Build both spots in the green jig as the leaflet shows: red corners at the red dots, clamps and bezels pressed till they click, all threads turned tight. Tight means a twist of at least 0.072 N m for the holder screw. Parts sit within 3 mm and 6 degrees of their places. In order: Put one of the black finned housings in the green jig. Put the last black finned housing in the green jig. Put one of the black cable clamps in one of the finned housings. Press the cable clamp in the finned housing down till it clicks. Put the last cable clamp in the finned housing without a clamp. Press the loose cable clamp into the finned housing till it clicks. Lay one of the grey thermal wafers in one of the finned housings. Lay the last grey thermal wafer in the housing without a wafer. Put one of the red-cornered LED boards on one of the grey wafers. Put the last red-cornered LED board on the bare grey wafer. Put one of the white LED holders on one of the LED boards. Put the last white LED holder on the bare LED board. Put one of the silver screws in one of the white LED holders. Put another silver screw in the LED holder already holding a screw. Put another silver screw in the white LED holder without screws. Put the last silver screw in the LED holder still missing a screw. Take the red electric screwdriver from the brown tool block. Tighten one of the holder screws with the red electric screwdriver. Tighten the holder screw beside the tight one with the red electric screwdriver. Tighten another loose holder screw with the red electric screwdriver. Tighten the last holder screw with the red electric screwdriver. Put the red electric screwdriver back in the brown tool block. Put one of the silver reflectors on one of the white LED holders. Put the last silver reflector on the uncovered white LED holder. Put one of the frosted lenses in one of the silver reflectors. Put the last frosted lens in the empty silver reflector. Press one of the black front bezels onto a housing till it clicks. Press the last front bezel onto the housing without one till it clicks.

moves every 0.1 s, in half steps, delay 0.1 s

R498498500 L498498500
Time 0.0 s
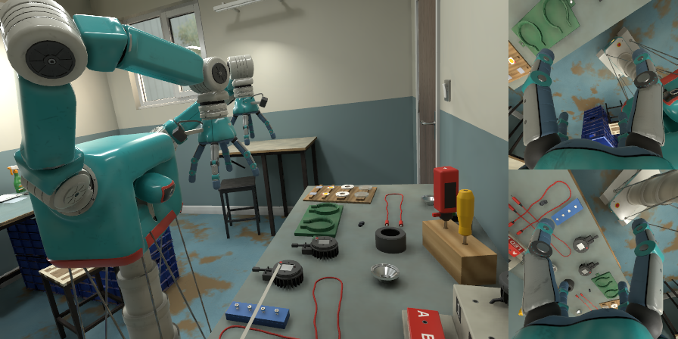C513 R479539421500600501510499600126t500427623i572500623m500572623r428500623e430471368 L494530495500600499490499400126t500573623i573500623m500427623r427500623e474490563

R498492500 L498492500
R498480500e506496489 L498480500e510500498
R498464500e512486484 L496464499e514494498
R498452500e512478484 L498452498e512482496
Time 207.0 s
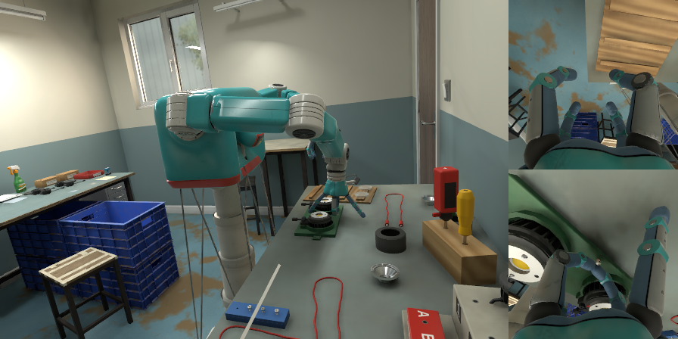C513 R557606505492600503464500407000t500494611i590500614m500506611r414500617e531515448 L568574605500600500541500409063t500539623i539500623m500462623r461500623e531500663

R498474501498500492500
R498466501497500490500
R499466502495500491500
R498468501496500493500
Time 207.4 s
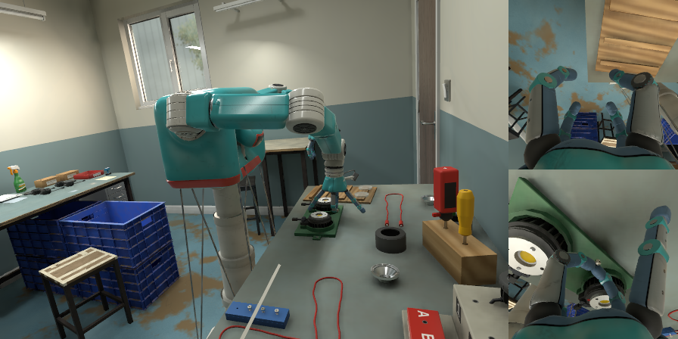C513 R557602505496600502464500407000t500494611i590500614m500506611r414500617e531511448 L568574605500600500541500409063t500539623i539500623m500462623r461500623e531500663

R498474501498500494500
R498484501
hold
hold
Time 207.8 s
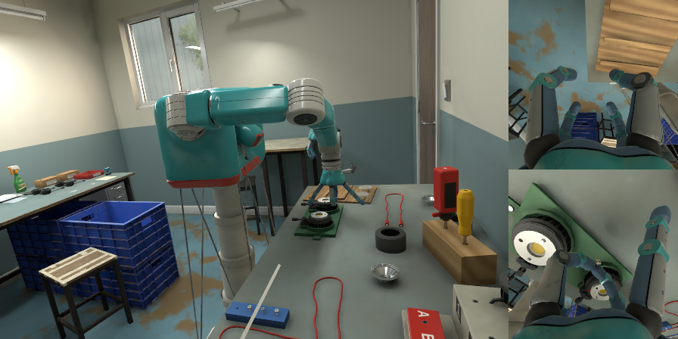C513 R557597505500600500464500407000t500494611i590500614m500506611r414500617e531507447 L568574605500600500541500409063t500539623i539500623m500462623r461500623e531500663

hold
R500498500
R502498499 B499500500
R506496498 B497500500
R508496498 B495500500
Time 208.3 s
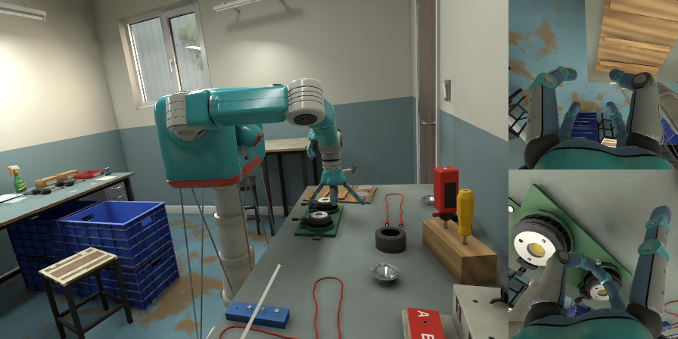C513 R557597505500600500464500407000t500494611i590500614m500506611r414500617e531507447 L567574605500600500541500409063t500539623i539500623m500462623r461500623e530500664

R510496497 B494500500
R513498496 B492500500
R517498495 B490500500
R517498493 B489500500
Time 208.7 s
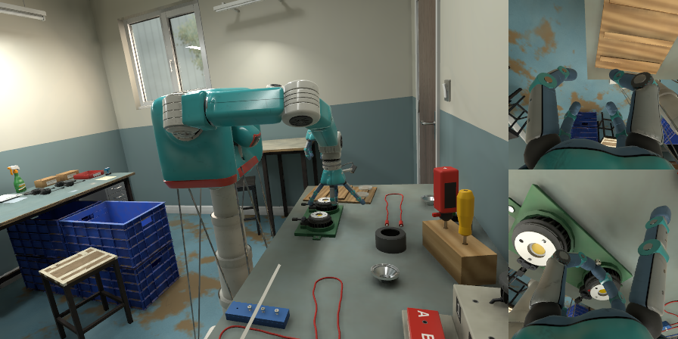C513 R558597505500600500464500407000t500494611i590500614m500506611r414500617e527508449 L564574606500600500541500409063t500539623i539500623m500462623r461500623e527500665

R519496492 B489500500
R523498493 B487500500
R527498492 B486500500
R527496492 B485500500
